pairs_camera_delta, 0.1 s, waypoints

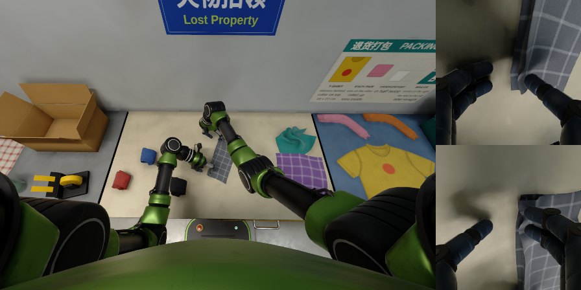R -15 -46 968, 29 50 81, 93 6 -37, 35, tips 0 -26 146, 12 26 147, -12 25 147. L -62 122 880, 30 48 83, 93 5 -37, 35, tips 0 27 145, 12 -25 147, -12 -25 147. Base. Head 0 62. Camera 1664, 0 -47 -88

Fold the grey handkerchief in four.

R: position x=-2 y=-2 z=-1 rotation rx=+0.4 ry=-1.2 rz=+0.7 grip=-1 thumb thumb_x=+0 thumb_y=+1 thumb_z=+0 index index_x=+0 index_y=+0 index_z=+0 middle middle_x=+0 middle_y=-1 middle_z=+0 | L: position x=-2 y=-2 z=-2 rotation rx=+0.2 ry=-1.5 rz=+0.8 grip=+1 thumb thumb_x=+0 thumb_y=+0 thumb_z=+0 index index_x=+0 index_y=-1 index_z=+0 middle middle_x=+0 middle_y=+0 middle_z=+0 | base forward=+0 left=+0 turn_left=+0.0 | head pan=+0.2 tilt=+0.0
